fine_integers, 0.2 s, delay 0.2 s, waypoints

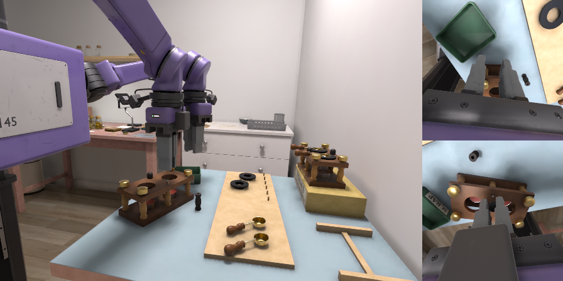R 382 55 112, -1 0 -100, -14 -99 0, 12. L 410 198 117, 0 0 -100, 80 -61 0, 25. Base. Camera 535 -414 263, -12 97 -20, 99 13 2
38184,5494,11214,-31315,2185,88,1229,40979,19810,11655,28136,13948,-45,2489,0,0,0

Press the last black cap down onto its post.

38184,5494,9214,-31361,2140,-38,18,40914,19856,11687,28145,13913,-15,2490,2,1,-6
